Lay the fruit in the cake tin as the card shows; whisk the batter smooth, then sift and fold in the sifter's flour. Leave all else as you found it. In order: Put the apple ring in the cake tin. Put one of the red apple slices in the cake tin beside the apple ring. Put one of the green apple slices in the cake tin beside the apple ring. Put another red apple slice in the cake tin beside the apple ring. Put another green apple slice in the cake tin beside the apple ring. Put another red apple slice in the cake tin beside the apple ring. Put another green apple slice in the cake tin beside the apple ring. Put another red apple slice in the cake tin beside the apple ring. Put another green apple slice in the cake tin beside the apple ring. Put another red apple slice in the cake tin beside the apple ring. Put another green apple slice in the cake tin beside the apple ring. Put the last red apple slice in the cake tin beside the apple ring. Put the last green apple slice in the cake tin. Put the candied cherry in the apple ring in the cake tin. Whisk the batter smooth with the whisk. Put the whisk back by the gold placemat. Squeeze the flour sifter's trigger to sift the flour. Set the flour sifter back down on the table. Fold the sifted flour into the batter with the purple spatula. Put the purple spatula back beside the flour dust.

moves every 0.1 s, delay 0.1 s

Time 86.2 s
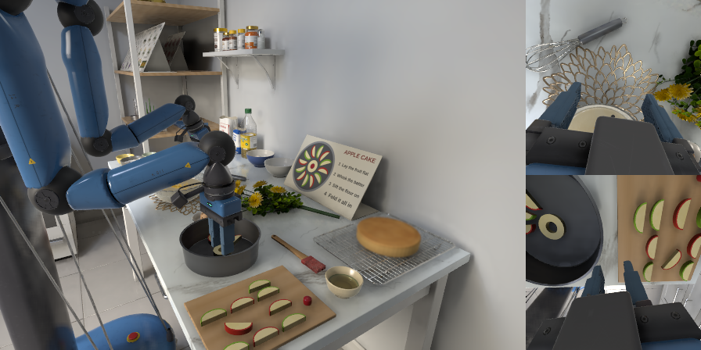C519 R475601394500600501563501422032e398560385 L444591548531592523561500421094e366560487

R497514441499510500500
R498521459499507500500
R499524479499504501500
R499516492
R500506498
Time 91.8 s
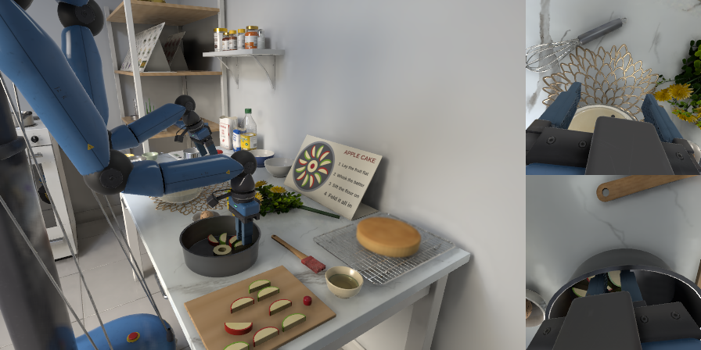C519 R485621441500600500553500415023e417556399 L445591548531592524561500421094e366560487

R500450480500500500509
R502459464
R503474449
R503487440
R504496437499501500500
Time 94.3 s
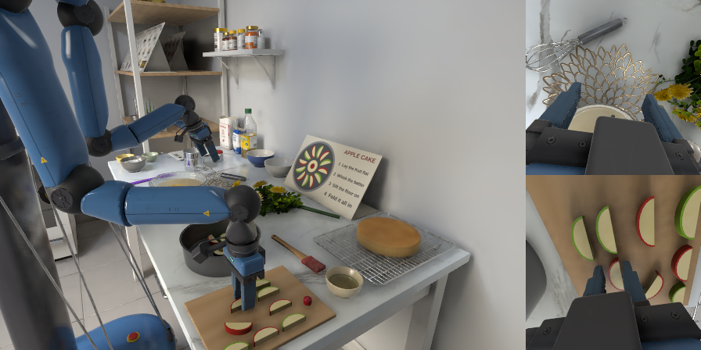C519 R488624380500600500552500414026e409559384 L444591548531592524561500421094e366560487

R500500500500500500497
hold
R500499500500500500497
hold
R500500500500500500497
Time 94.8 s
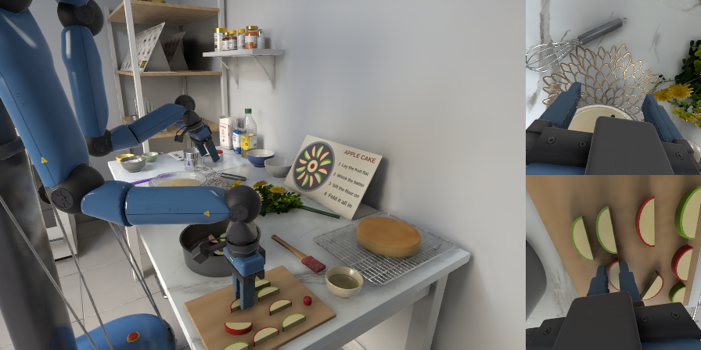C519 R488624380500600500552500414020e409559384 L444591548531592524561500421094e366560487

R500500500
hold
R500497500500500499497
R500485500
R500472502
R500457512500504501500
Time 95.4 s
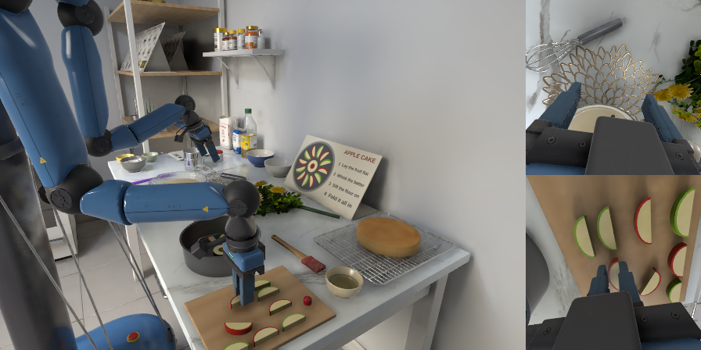C519 R488620381501600500552500414019e408559384 L444591548531592524561500421094e366560487

R500451524500508501500
R500461541500512500500
R499477556501517500500
R499490563501519501500
R499498565500520501500
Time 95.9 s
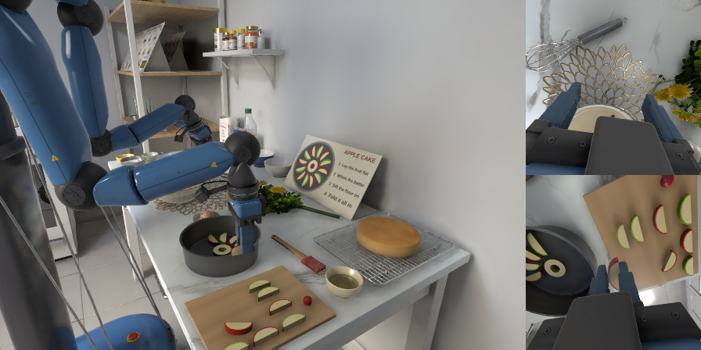C519 R488601401501600500532500405019e410559387 L444591548531592524561500421094e366560487

R499505565500519500500
R499510561501516500500
R499517544501511500500
R500522525501506500500
R500516510
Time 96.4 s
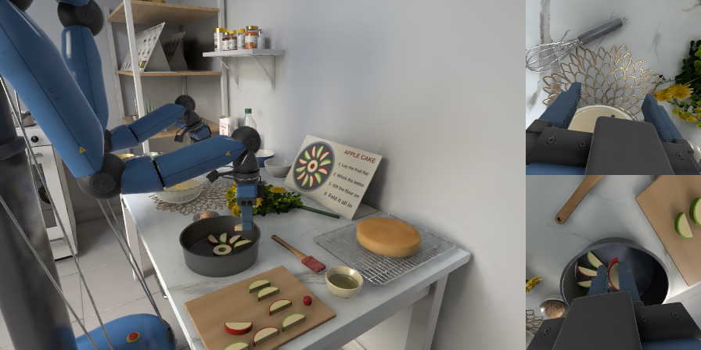C519 R488606430500600499505499400019e416556396 L444591548531592524561500421094e366560487

hold
R500501500
hold
R500502500
R499511500
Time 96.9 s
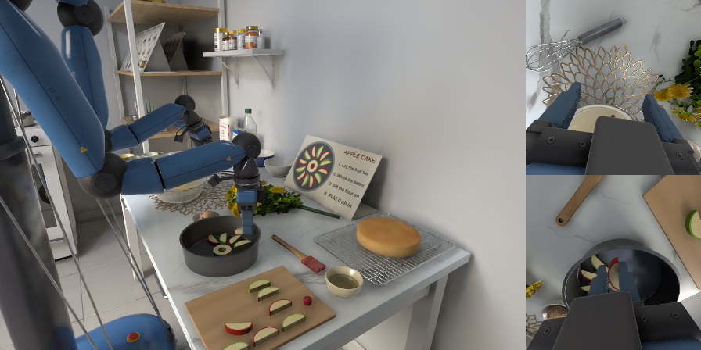C519 R488609431500600500504500400019e416556396 L444591548531592524561500421094e366560487

R499522500
R499530500
R499532500
R500524500
R500514500500500500504
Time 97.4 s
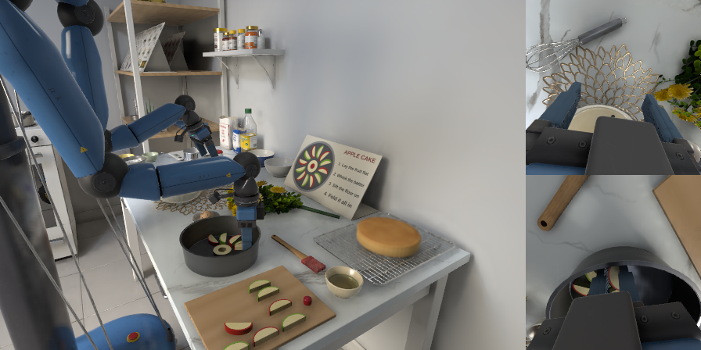C519 R488623431500600500504500400019e416556396 L444591548531592524561500421094e366560487

R500506500
hold
hold
R500497500
R500487500
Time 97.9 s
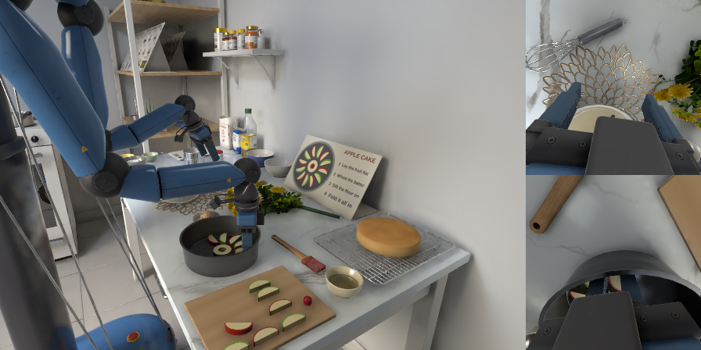C519 R488626431500600500504500400023e417556396 L444591548531592524561500421094e366560487

R500475499
R503461494500499500500
R506452485500496500509
R512458471500493500500
R518471458500490500500
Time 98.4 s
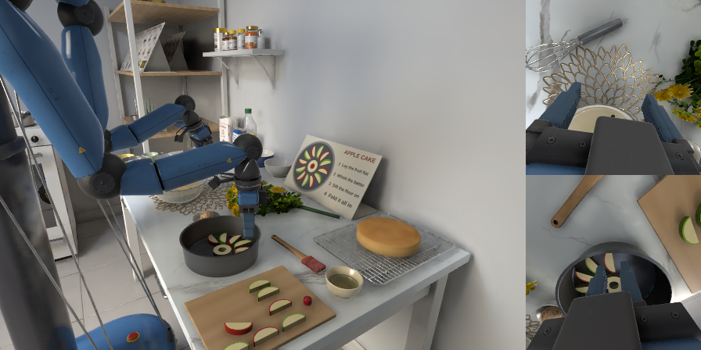C519 R490607427500600500508500400023e416556395 L444591548531592524561500421094e366560487

R522485449500488500500
R524494446499487500500
R523499445499486500500
R523500445499486500500
R524500445499487500500
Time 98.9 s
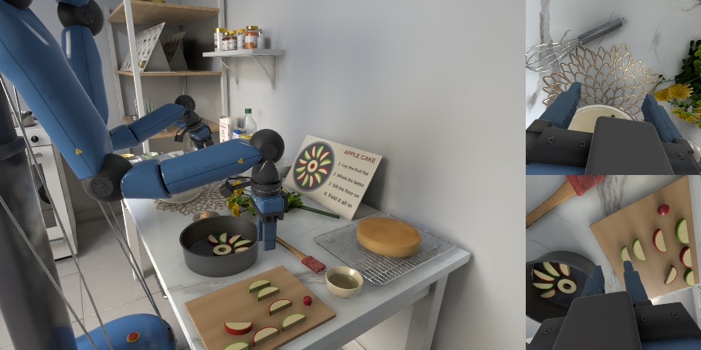C519 R502601399500600501532501405032e422555389 L445591548531592524561500421094e366560487

R524502445499487500500
R523508447500488500500
R520514452500490500500
R514520467499494499500
R507522484499497499500
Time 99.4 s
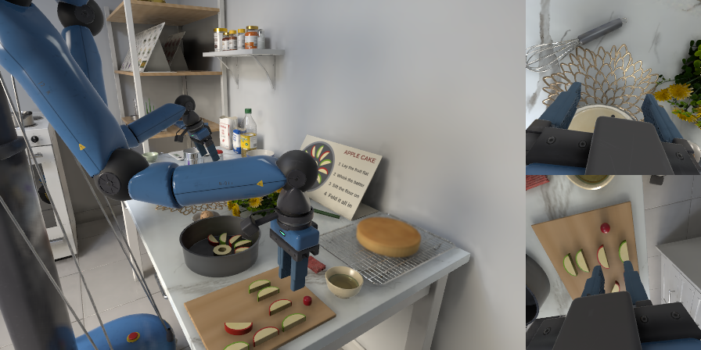C519 R514606371500600501551501414032e434550380 L445591548531592524561500421094e366560487

R502514495
R500504500
hold
hold
R500516500
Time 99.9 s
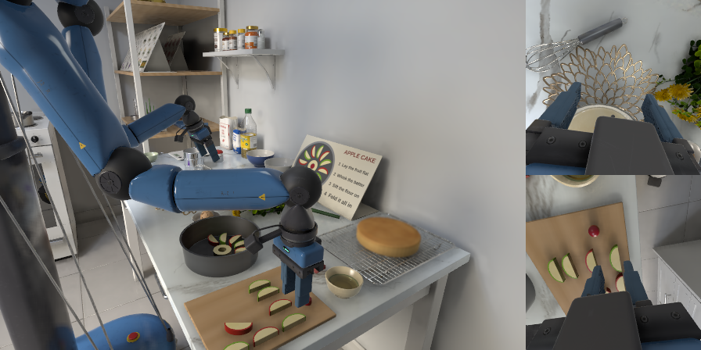C519 R515611369500600500552500415032e435549379 L444591548531592524561500421094e366560487

R501531500500501500500
R501532500
R500525500500500500497
R500514500
hold
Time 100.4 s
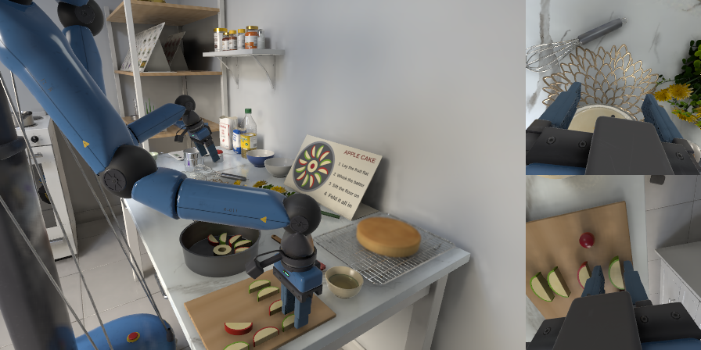C519 R515624369499600500552501415032e437548378 L445591548531592524561500421094e366560487

R500499500500500500497
R499500500500500500497
hold
R499500500500500500497
hold
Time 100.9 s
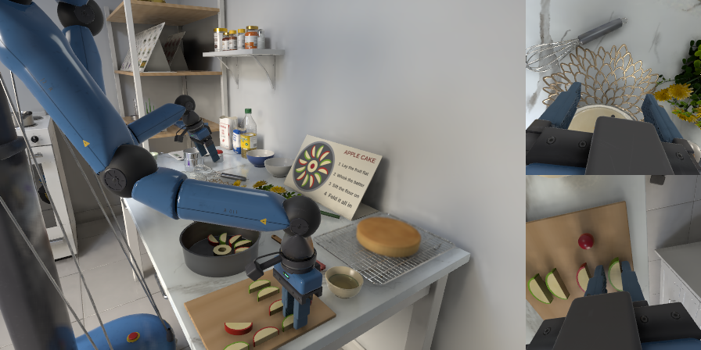C519 R515625369500600500552500415023e438548378 L444591548531592524561500421094e366560487

R500499500500500500497
hold
R500499500500500500497
R500500500
R500498500
R500487500500500500497
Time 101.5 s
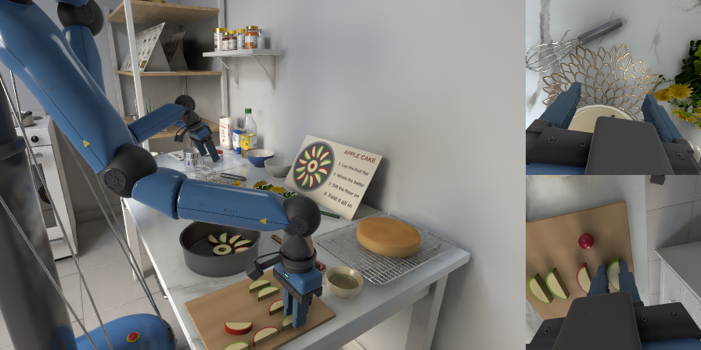C519 R515624369500600500552500415019e438548378 L444591548531592524561500421094e366560487

R499473502500501500500
R495459509500506500500
R490452518500511500500
R482460532500518500500
R475475545500525500500
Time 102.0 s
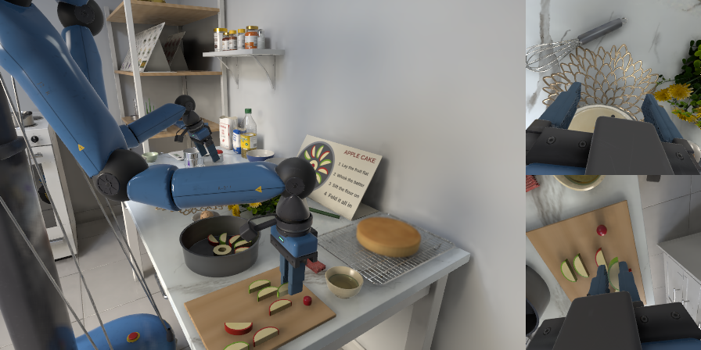C519 R512606374501600500541500409019e433550380 L444591548531592524561500421094e366560487

R471488553500530501500
R470497555500533501500
R470501555501534501500
R470502555501533500500
R471506555501529500500
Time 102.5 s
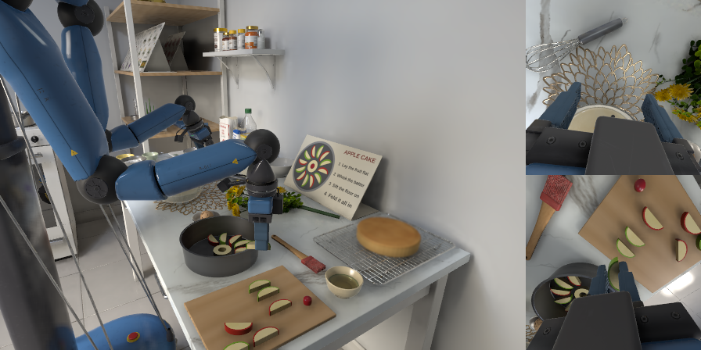C519 R496601403500600500484500401019e420556388 L444591548531592524561500421094e366560487

R472511551501525501500
R480518536501517501500
R489522519500509500500
R496515507
R499505502
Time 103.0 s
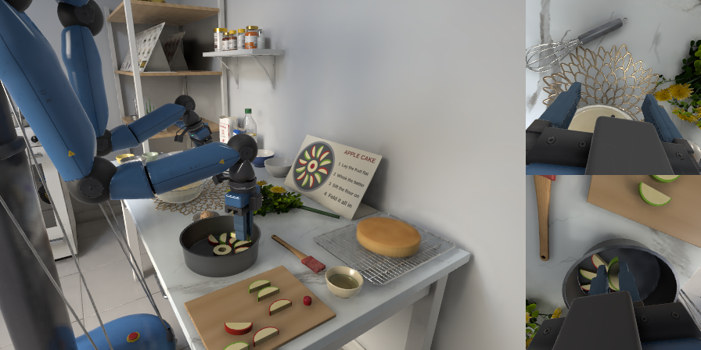C519 R486609422500600499453499412019e412558392 L444591548531592524561500421094e366560487

R500500500501500500500
R500500500
R500502500
R500511501
R499521501
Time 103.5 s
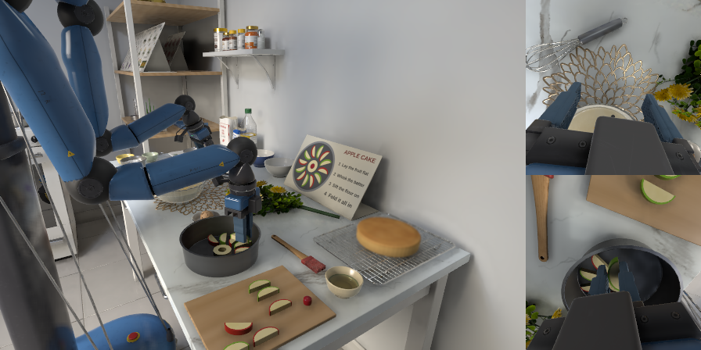C519 R486610422500600500453500412019e412558392 L444591548531592524561500421094e366560487

R499530500
R499532500
R499524500
R500513500500500500504
R500505500
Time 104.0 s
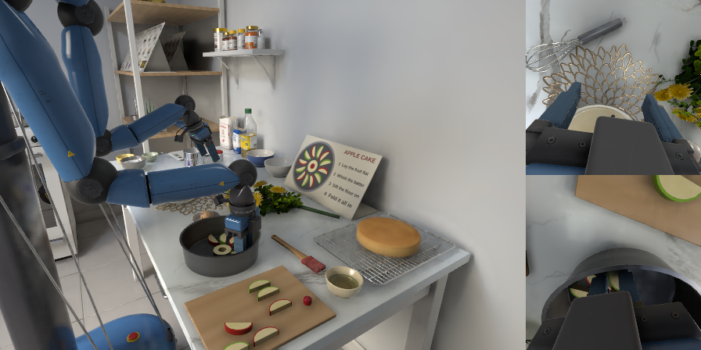C519 R486625422500600500453500412019e412558392 L444591548531592524561500421094e366560487

R500501500
hold
R500498500
R500488500
R500476499500499500500
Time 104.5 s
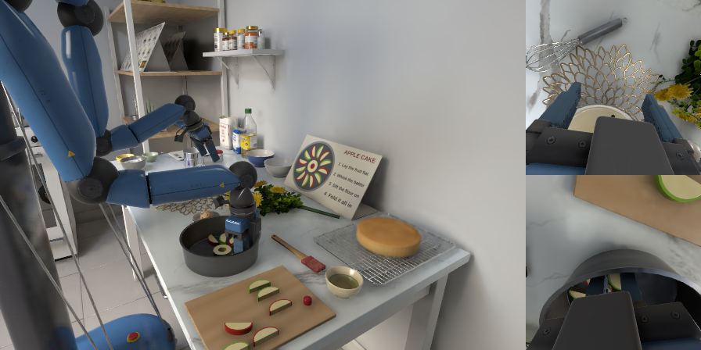C519 R486625422500600500453500412023e412558393 L444591548531592524561500421094e366560487

R501462497500496500500
R504453492500491500509
R511458479500483500500
R519469465500475500500
R524483455500470500500
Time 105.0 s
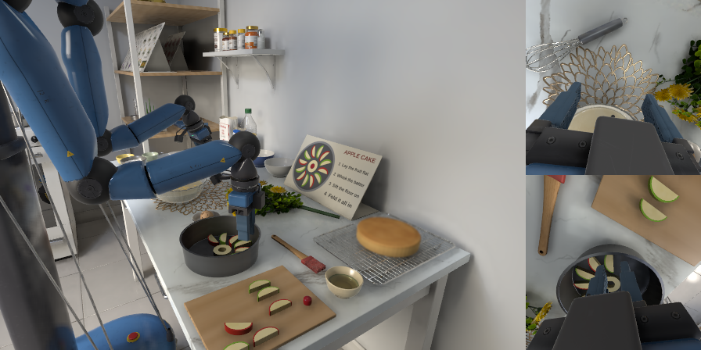C519 R489604416500600500471500404027e413558392 L444591548531592523561500421094e366560487

R526494451499468500500
R527499450499467500500
R526501451499467500500
R525508452499471500500
R523515457499476500500
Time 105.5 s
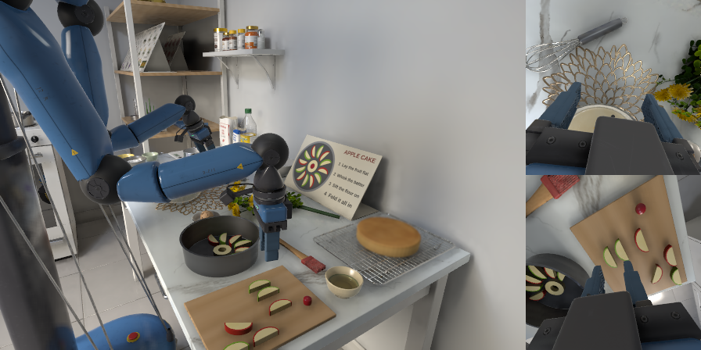C519 R503602389500600501531501405032e423555386 L444591548531592524561500421094e366560487

R515520472500484500500
R507522487500492499500
R502515497499497499500
R500505500
hold
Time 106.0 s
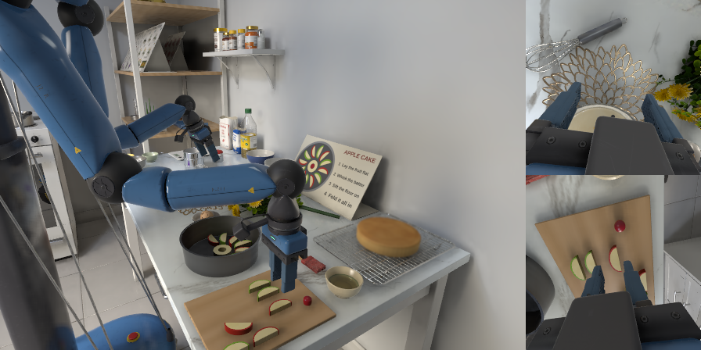C519 R509611379500600500550500413032e429553382 L445591548531592524561500421094e366560487

R499500500500500500500
R500502500
R500515500500498500500
R499529501500497500500
R499531501
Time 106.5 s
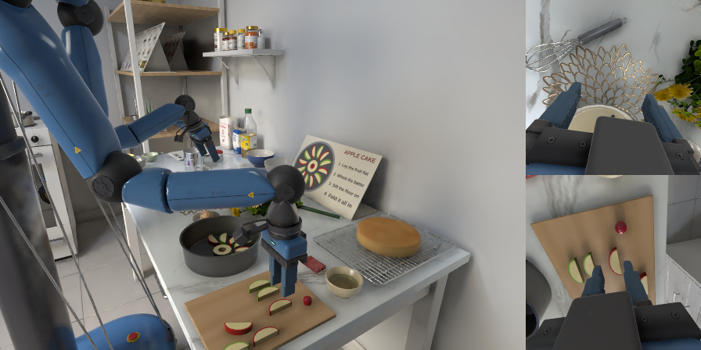C519 R509615379500600500551500414032e429552383 L444591548531592524561500421094e366560487

R500525500500500500497
R500514500
hold
hold
R500499500500500500497
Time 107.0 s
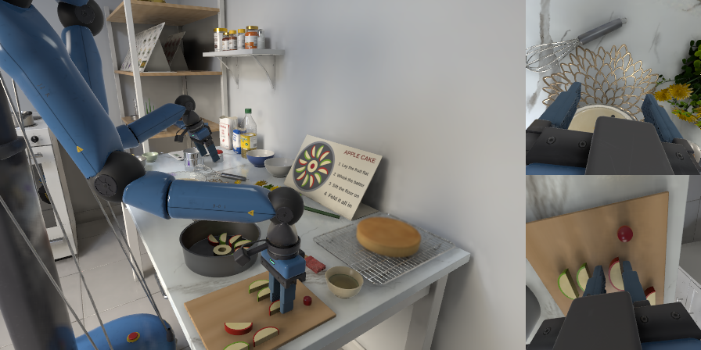C519 R508624379500600500552500414029e430552383 L445591548531592524561500421094e366560487

hold
R500500500500500500497
R500500500
R500500500500500500497
hold
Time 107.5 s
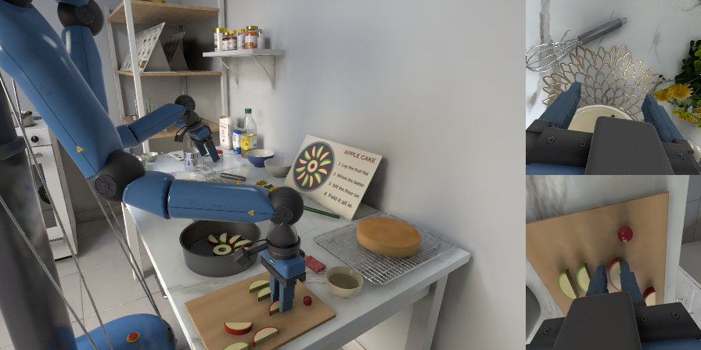C519 R508625379500600500552500414020e430552383 L444591548531592524561500421094e366560487

R500499500500500500497
hold
R500498500
R500488500500500500497
R499475501500501500500
R495461506500508499500
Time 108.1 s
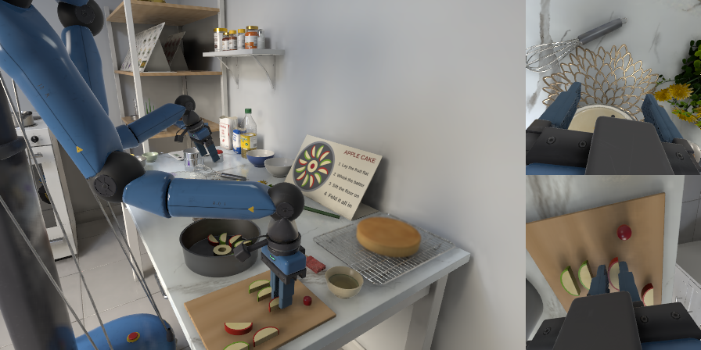C519 R509621379500600500552500414019e430552383 L445591548531592524561500421094e366560487

R489455512500517500500
R483462519500525501500
R480474524500532501500
R478486527500535500500
R478493527501536500500
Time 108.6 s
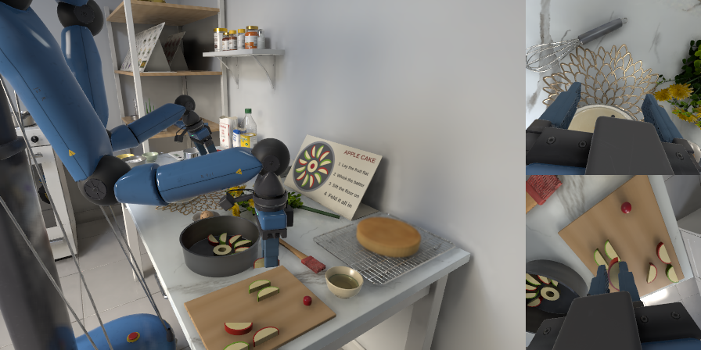C519 R501602388500600500511500401019e423555385 L444591548531592524561500421094e366560487

R478498526501536501500
R479500526500536501500
R478501527500535500500
R477502528501535500500
R475505530501535500500
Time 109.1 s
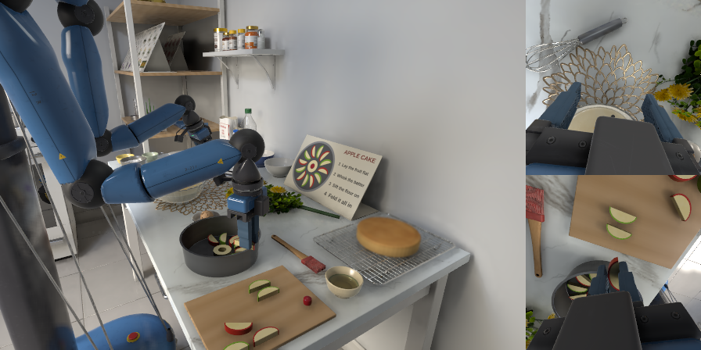C519 R489601403500600500447500415019e413558388 L444591548531592524561500421094e366560487

R475510531500533500500
R482517523500524501500
R490520512501514500500
R496514504501506500500
R499505501
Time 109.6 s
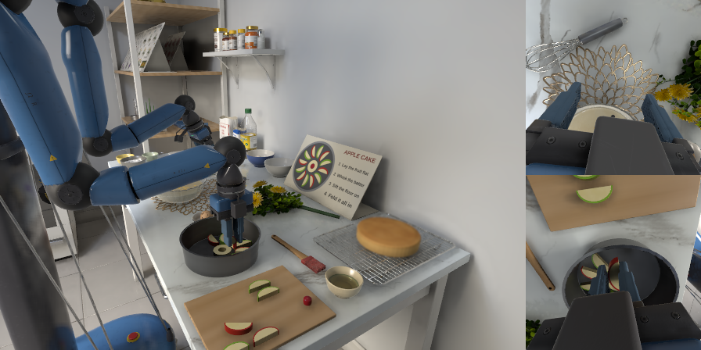C519 R479609415500600500416500446019e405559389 L444591548531592524561500421094e366560487

hold
hold
R500510501
R500522501
R500530500
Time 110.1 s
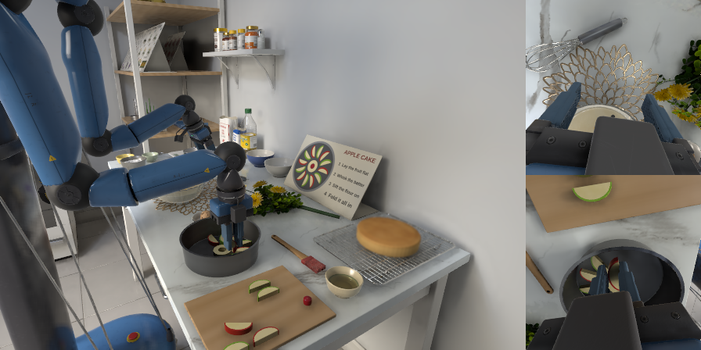C519 R479613415500600500415500447019e404559389 L444591548531592524561500421094e366560487

R500532500
R500525500
R500514500500500500504
R500505500
hold
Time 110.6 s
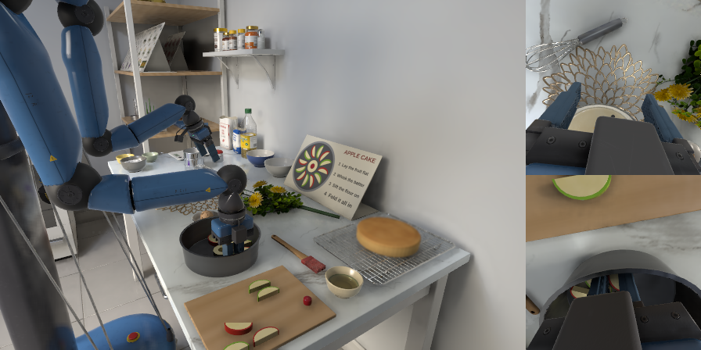C519 R480625415500600500415500447019e404559389 L444591548531592524561500421094e366560487

hold
R500497500
R500486500
R500472500500499500500
R500456497500493500500
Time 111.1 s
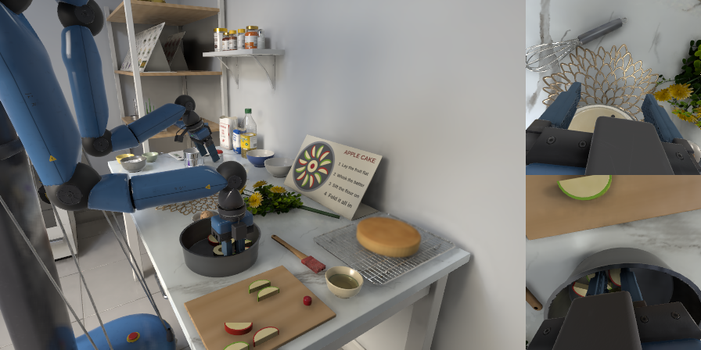C519 R480621415500600500416500446023e404559389 L445591548531592524561500421094e366560487

R501448490500486500508
R503459471500476500500
R505475453500468500500
R506489445500464500500
R506497445499462500500
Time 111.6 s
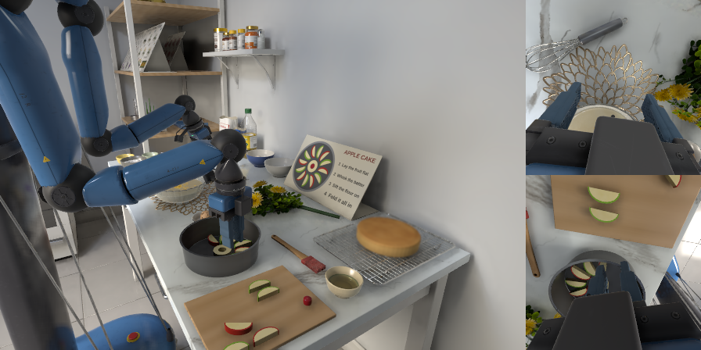C519 R481601401501600501444501417028e404560387 L444591548531592523561500421094e366560487

R506501446499461500500
R506501447499462500500
R506501446499462500500
R506501444499462500500
R506506442499464500500
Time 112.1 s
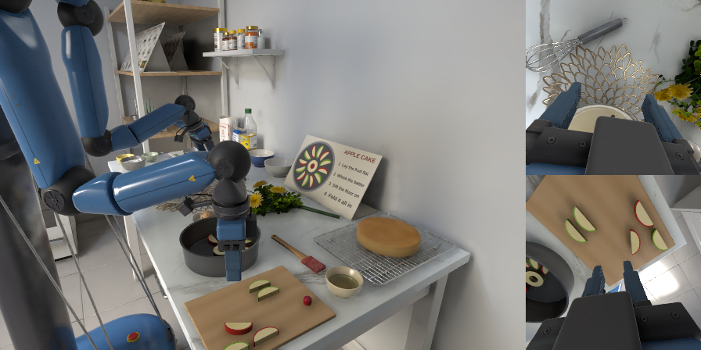C519 R485601372500600501512501401031e407559383 L444591548531592523561500421094e366560487

R507513444499469500500
R504521461499478500500
R502525481499488500500
R500517494499495500500
R500506498
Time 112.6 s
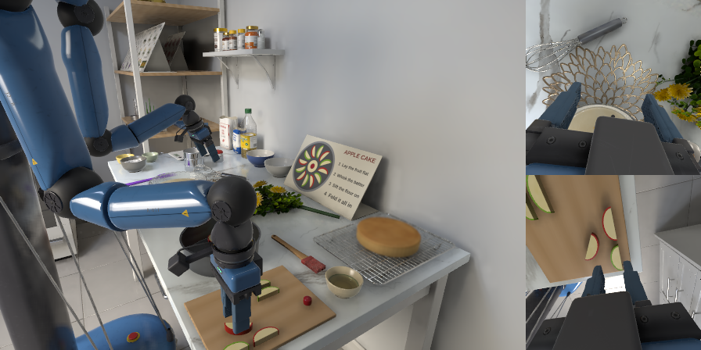C519 R487610352499600501551501414031e412558377 L445591548531592524561500421094e366560487

hold
hold
R500515499499500499500
R500530499
R500533500
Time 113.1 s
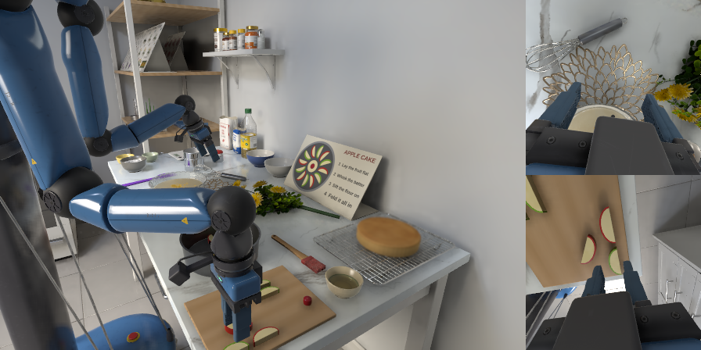C519 R487615351500600500552500414031e411558377 L444591548531592524561500421094e366560487

R500526500500500500497
R500514500
hold
hold
R499499500500500500497
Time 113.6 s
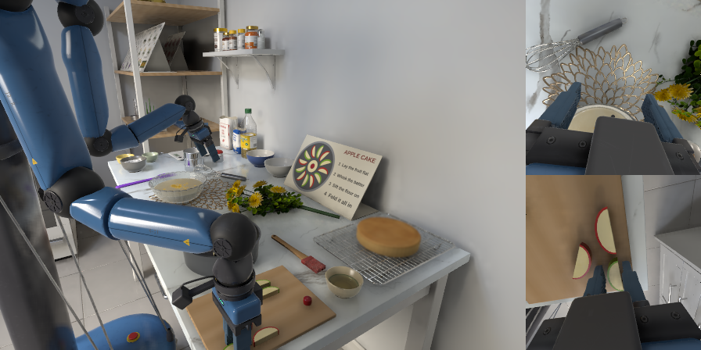C519 R487624351500600500552500414028e412558377 L444591548531592524561500421094e366560487

hold
R500500500500500500497
hold
R500500500500500500497
hold
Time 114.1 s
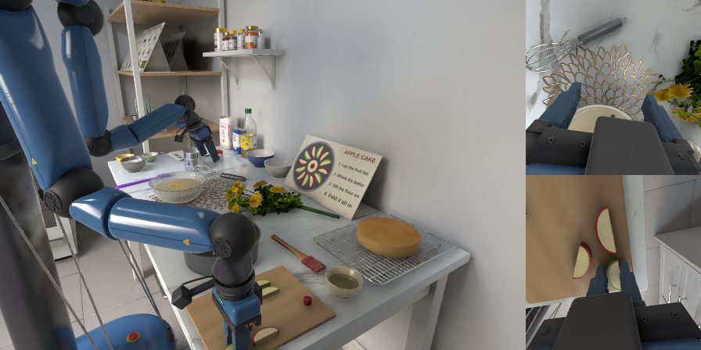C519 R487624351500600500552500414020e411558377 L444591548531592524561500421094e366560487

R500500500500500500497
hold
R500497500
R500485501500500500497
R499471503500502500500
R497458511500511500500
R494452521500522500500
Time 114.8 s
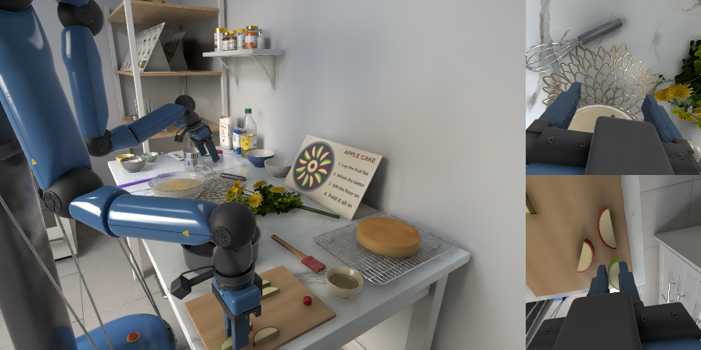C519 R487618352500600500551500414019e411558378 L445591548531592524561500421094e366560487

R491462531500531500500
R490478537501537500500
R489490539501539501500
R489496538501540501500
R490500536501540500500
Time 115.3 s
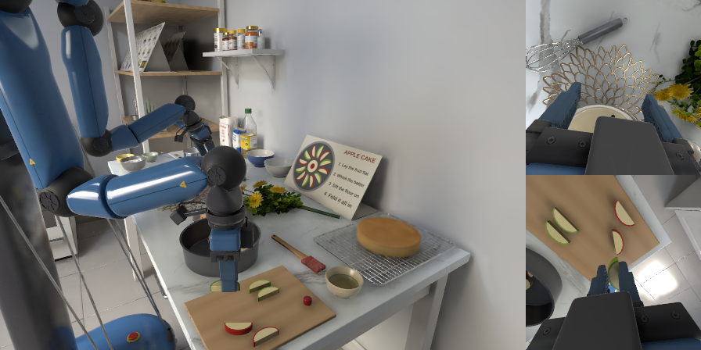C519 R482601368500600499495499400019e405559382 L444591548531592524561500421094e366560487

R490501536501539500500
R491500536501539500500
R490500536501539500500
R490500537501539500500
R489501539500540500500
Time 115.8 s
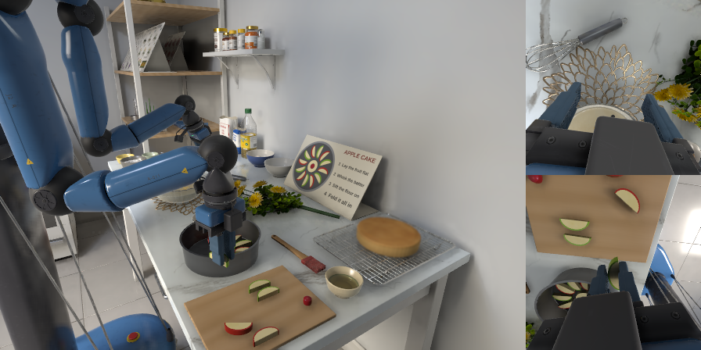C519 R477601388500600500429500430019e399560385 L444591548531592524561500421094e366560487

R488505542500540500500
R488509543501537500500
R491517534501528500500
R495522521501517500500
R498515509501508500500
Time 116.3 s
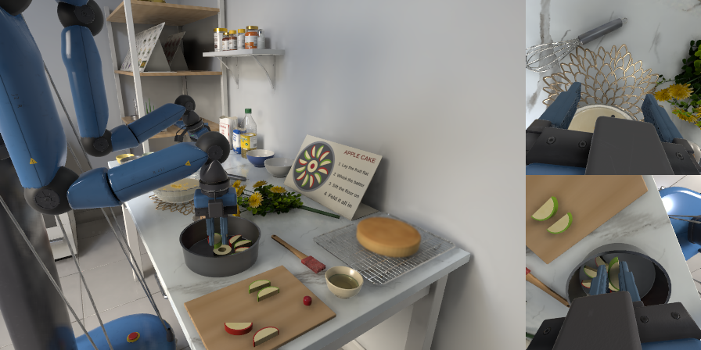C519 R471605409500600499401500490019e396560386 L444591548531592524561500421094e366560487

R500505502
hold
hold
R499510500
R499522500
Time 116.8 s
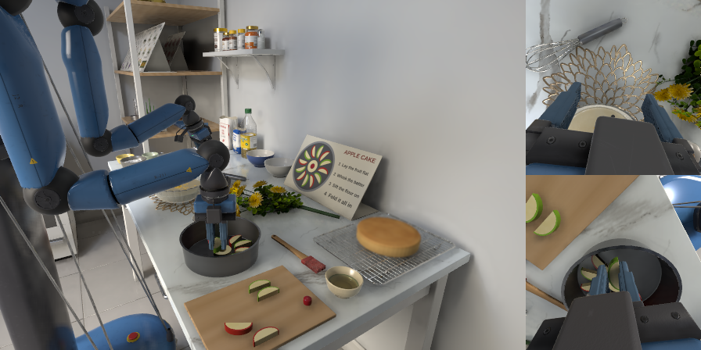C519 R470609412500600500400500497019e396560386 L444591548531592524561500421094e366560487

R500531500
R500532500
R500524500
R500513500500500500504
R500505500
